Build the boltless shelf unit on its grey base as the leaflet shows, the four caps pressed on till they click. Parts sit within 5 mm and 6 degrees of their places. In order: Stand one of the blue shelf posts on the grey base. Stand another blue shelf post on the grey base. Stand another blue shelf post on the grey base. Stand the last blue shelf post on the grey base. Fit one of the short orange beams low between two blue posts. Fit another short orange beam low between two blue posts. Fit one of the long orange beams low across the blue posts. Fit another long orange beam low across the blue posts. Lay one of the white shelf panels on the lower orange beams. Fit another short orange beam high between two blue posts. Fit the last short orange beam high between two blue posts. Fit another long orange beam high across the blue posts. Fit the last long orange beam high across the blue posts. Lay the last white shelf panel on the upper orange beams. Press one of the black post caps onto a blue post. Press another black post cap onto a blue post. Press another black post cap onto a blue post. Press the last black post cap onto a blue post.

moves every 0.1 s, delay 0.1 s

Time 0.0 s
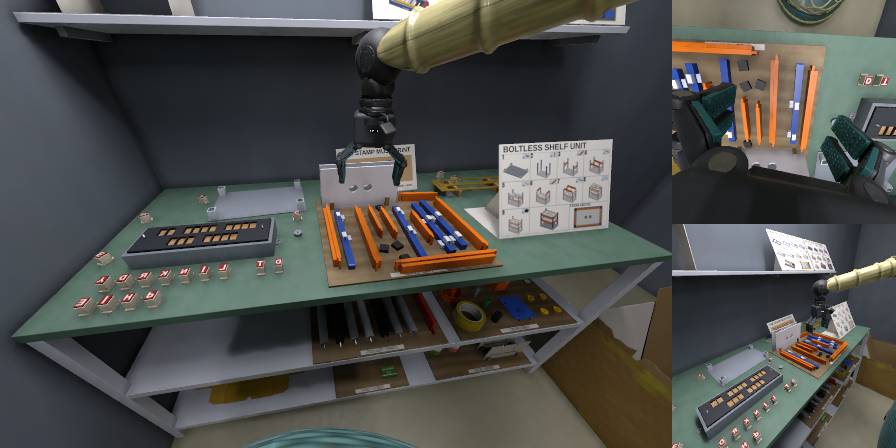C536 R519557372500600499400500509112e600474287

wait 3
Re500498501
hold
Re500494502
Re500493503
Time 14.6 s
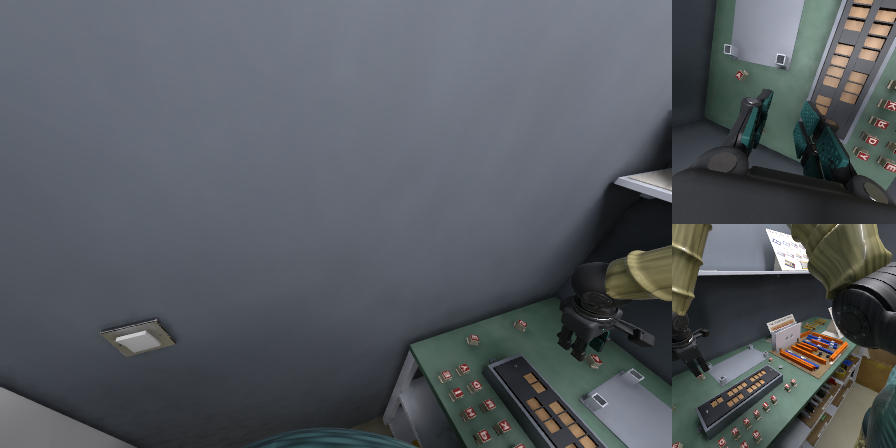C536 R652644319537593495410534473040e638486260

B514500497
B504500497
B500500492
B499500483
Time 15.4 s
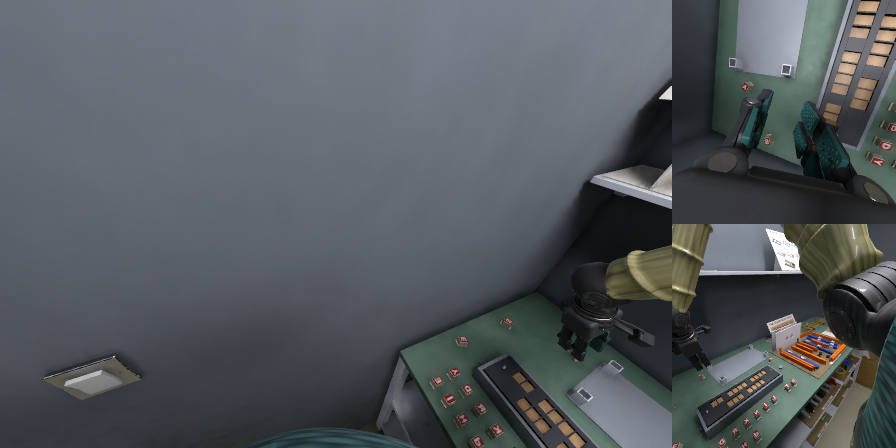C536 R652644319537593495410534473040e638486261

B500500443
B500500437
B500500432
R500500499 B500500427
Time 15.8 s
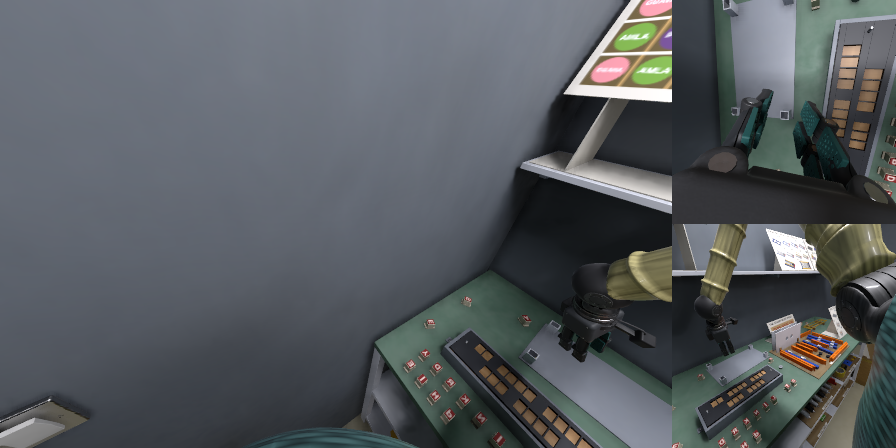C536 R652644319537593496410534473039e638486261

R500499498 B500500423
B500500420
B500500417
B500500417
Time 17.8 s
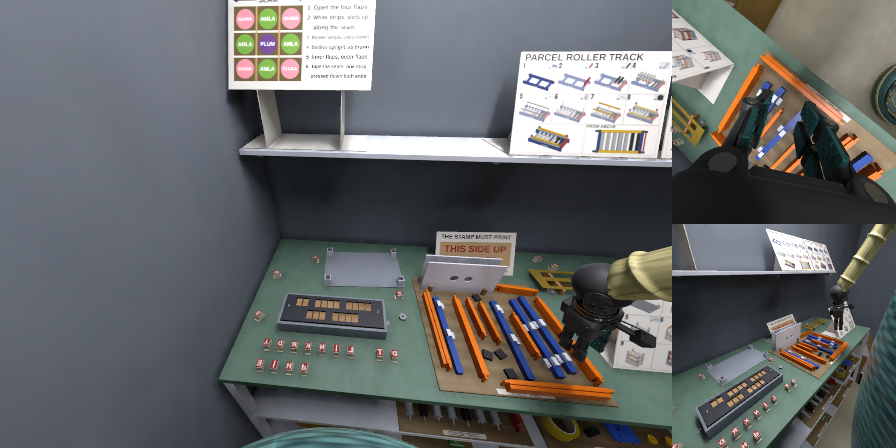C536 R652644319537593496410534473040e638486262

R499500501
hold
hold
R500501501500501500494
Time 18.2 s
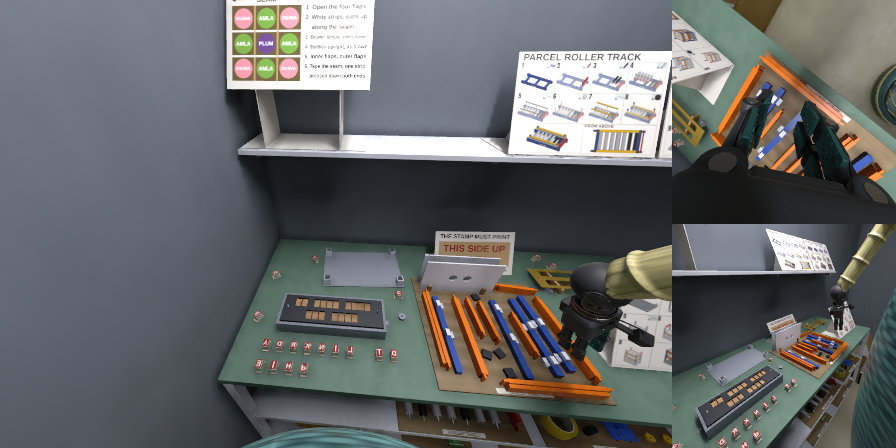C536 R652644320537593496410534473040e638486262

R504508507501504499500
R510517514502507498494
R518529525508510501500e520527518
R525538534515512506500e534537507
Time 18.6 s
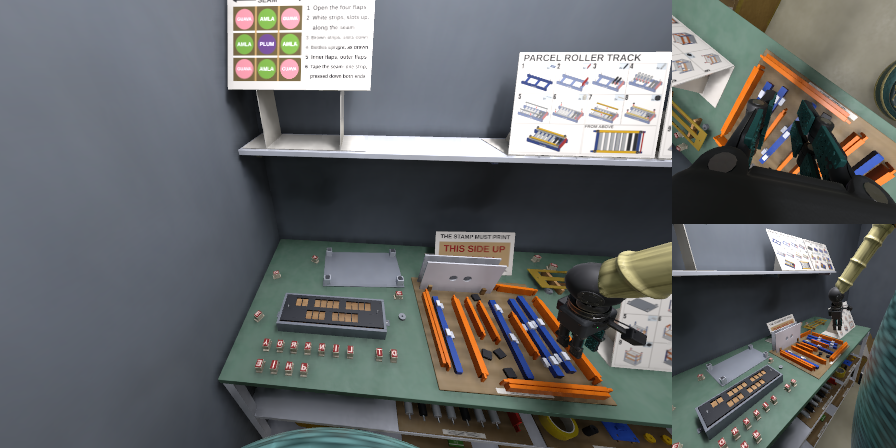C536 R655647323538592495409536479029e639489267

R528539537520510512500e541541492
R527535537523506516500
R525531537524504517500
R525530537524503517500e550559461
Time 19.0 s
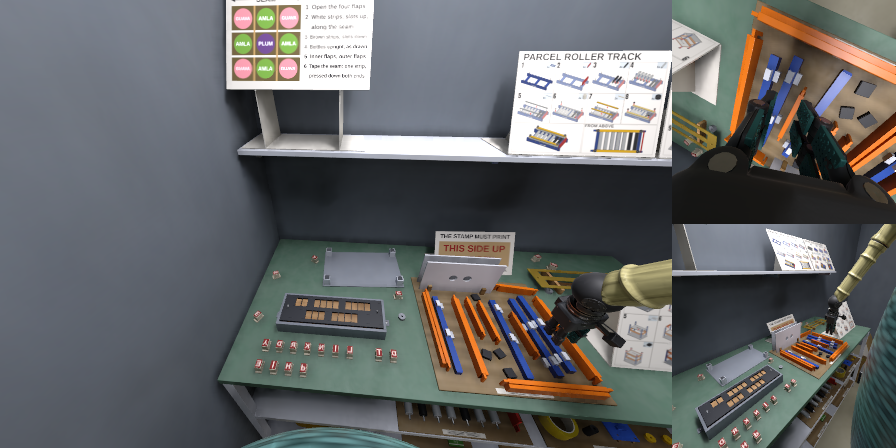C536 R665664338524596514403524500029e655506265

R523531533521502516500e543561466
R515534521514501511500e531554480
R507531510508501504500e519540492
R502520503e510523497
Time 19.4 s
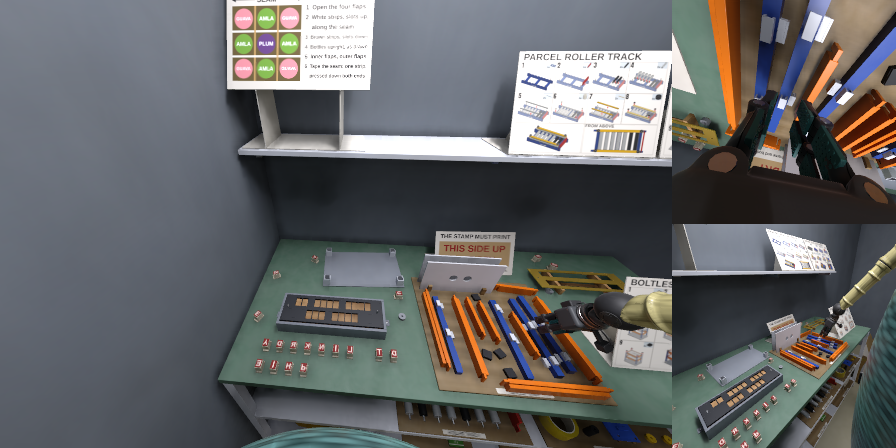C536 R674678351504592539400501508029e671530254

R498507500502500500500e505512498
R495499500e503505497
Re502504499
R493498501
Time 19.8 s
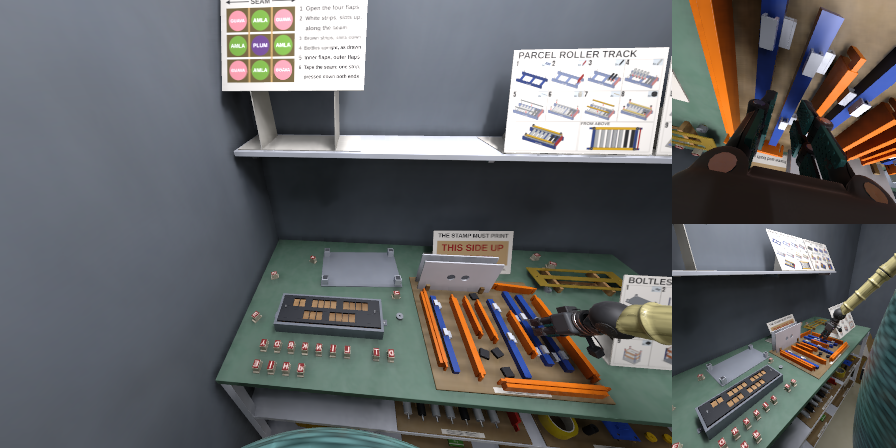C536 R672684352503591542400499509029e670536253

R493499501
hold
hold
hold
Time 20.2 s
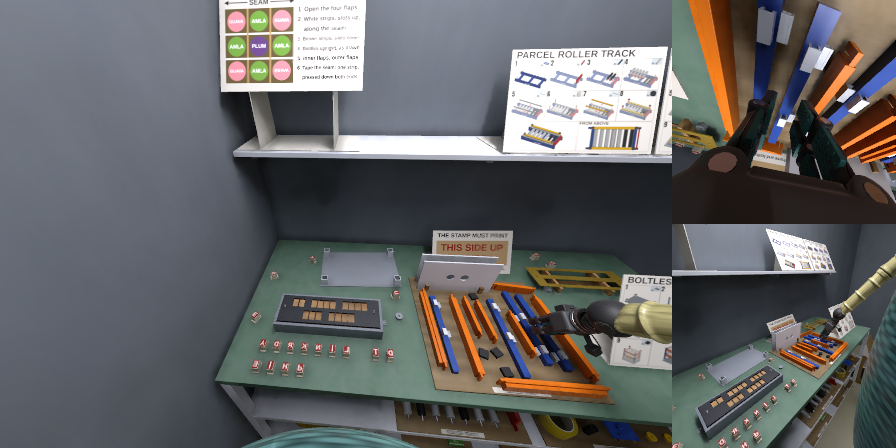C536 R671683353503591542400500509029e670536252

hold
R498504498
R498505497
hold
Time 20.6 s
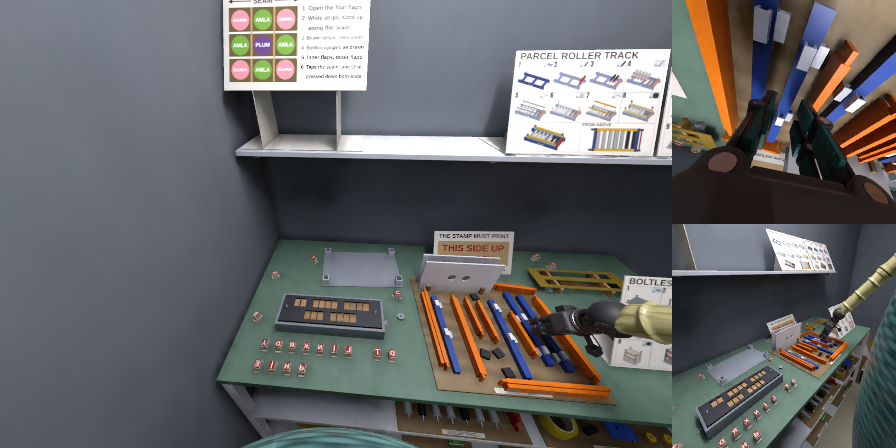C536 R673683352504591542400500508029e674537252

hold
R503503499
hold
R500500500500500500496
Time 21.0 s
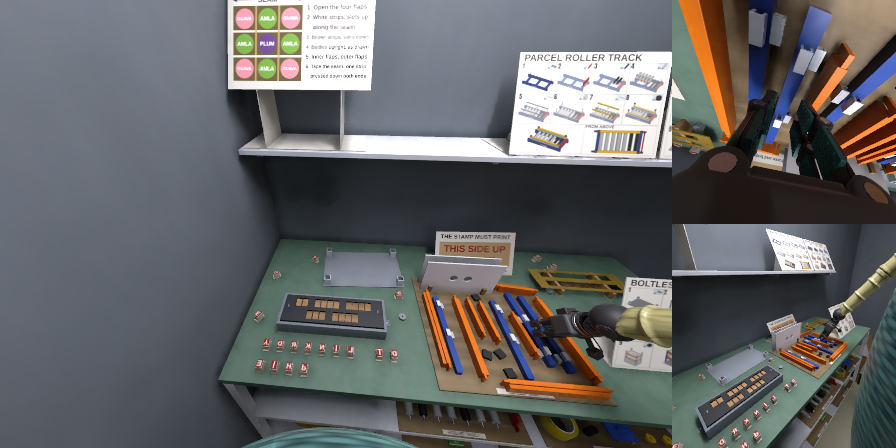C536 R675684352504591542400500508029e676537252

R499498509
R499497519500500499496
R499498520e496501518
R498498512e498502510
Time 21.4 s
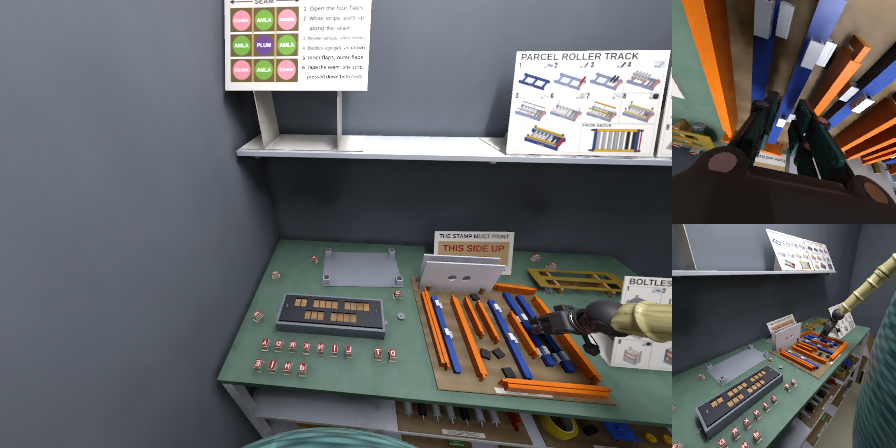C536 R674684356504591542400500509024e672537256

R497498505500500500500e500503504
hold
hold
hold
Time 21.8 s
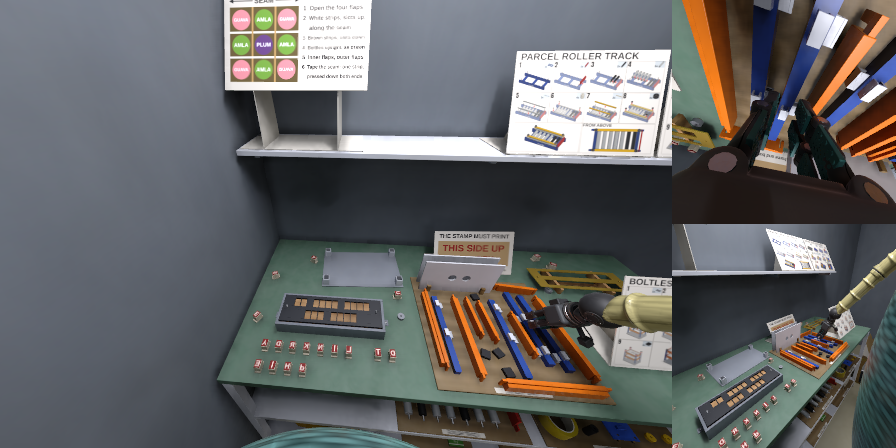C536 R674684359504591542400500509024e672537259

hold
hold
hold
hold
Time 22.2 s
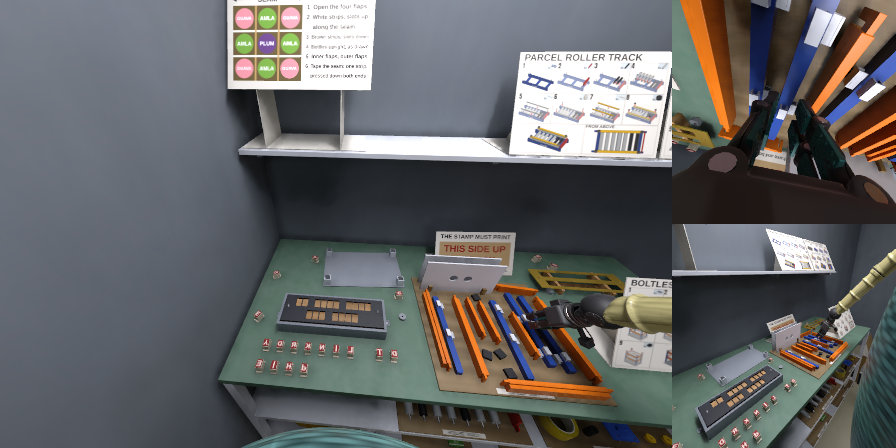C536 R676684359504591542400500509024e674538259

R500499500
R500497501
R500496501
hold
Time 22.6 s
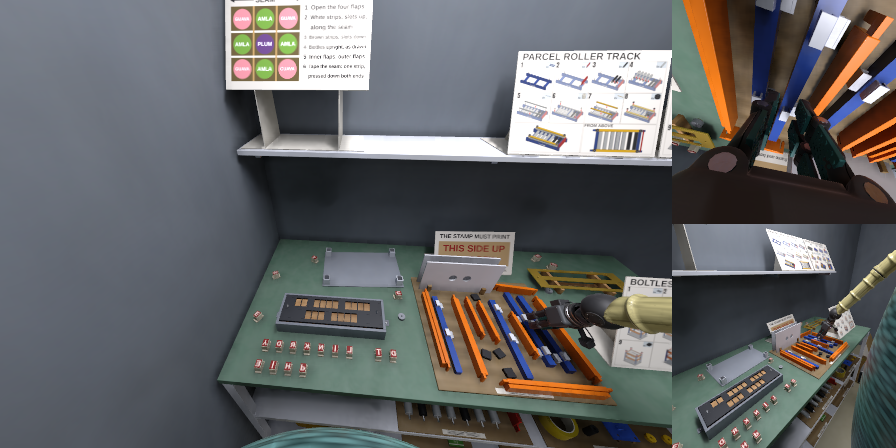C536 R675684359503591542400500508024e673538259

hold
hold
R499500500
R497503500
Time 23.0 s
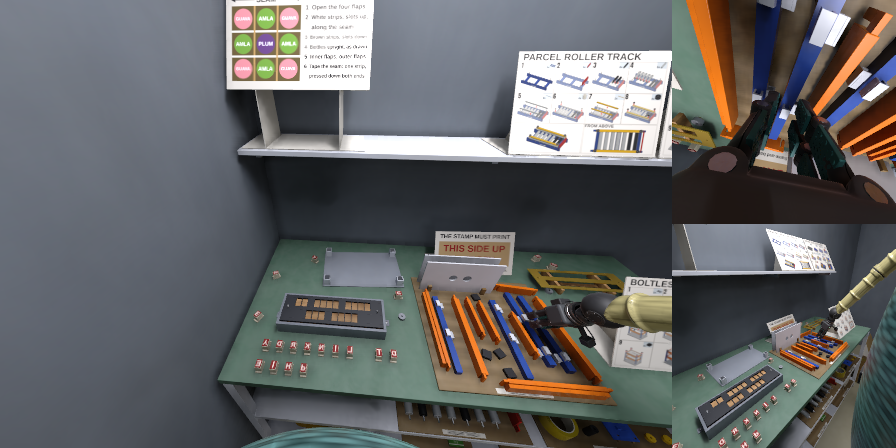C536 R676683359504591542400500508024e674537259

R496506500
R497508500
R498509500
R498509500
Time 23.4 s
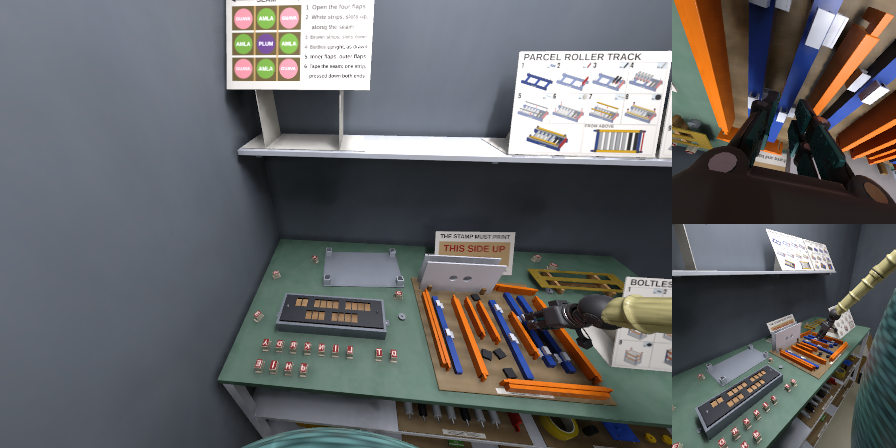C536 R675686359504591542400500509024e674539260

R499509499
R500509500
R500509500
R499509500
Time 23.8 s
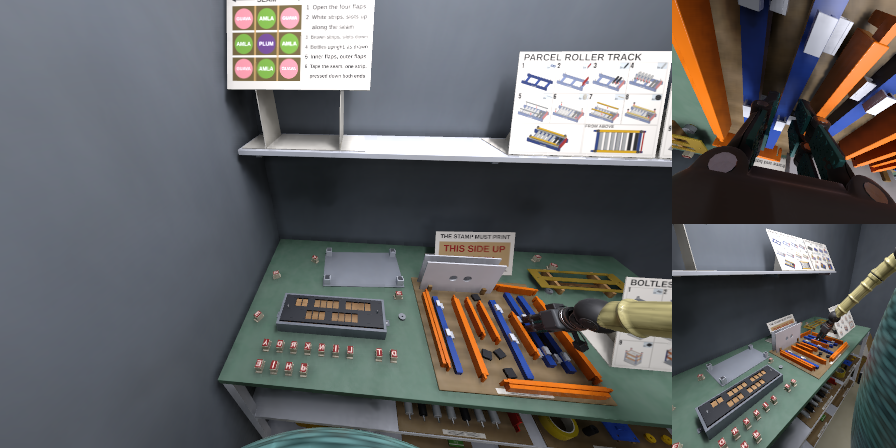C536 R675691359504591542400500509024e675543262

R499508500
R499505500
hold
hold
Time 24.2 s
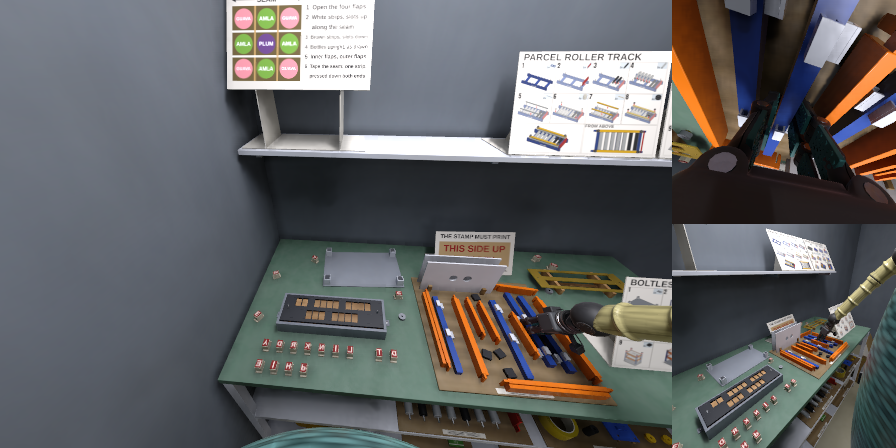C536 R675694359504591542400500509024e676546262

R499499499500500500484
hold
R499500500
hold
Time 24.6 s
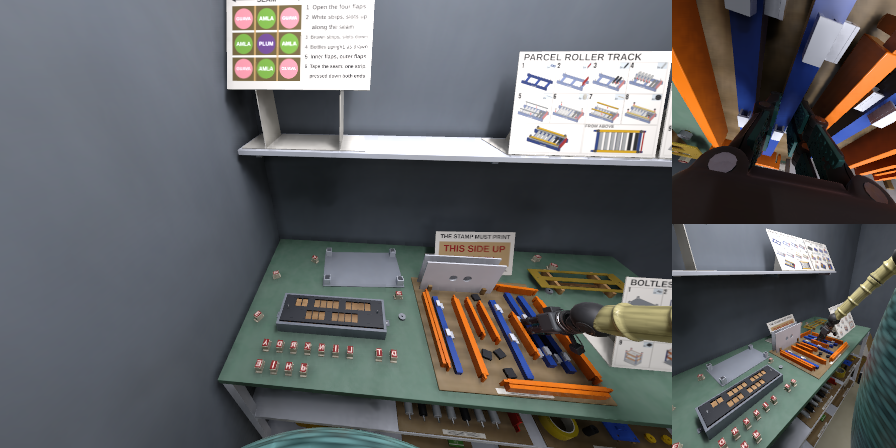C536 R675694359504591542400500509020e676546262

hold
hold
R499489500
R498476500500499500500
R493465500500493498500e489467500
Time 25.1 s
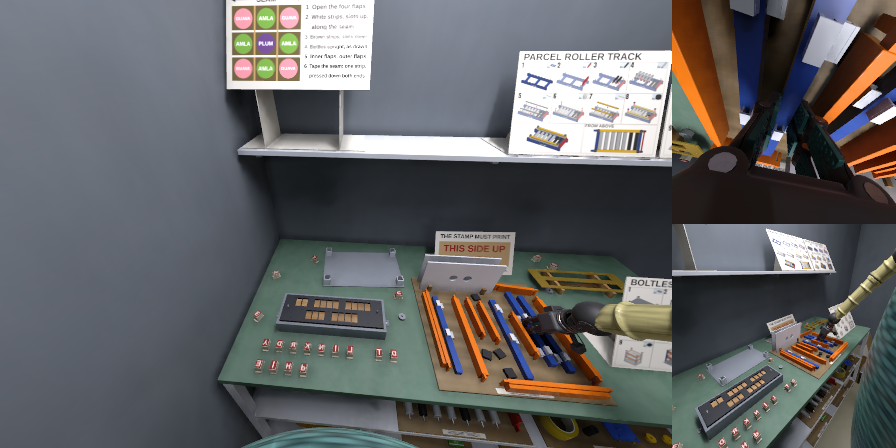C536 R675691359503591542400500508020e675544261

R486462499499486495500e490469494
R476467499498477492500e495479489
R468476499497469489500e500491487
R464480500498465488500e501497489
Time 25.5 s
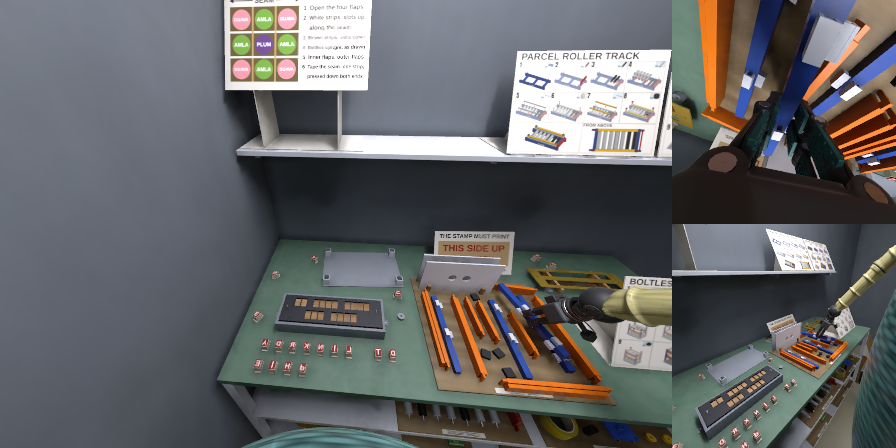C536 R667678359500591541402508482020e670532260

R463481502498465489500e501498492
R461481505498465489500e499496497
R461481507499465488500e496493504
R459482509500465488500e492489510
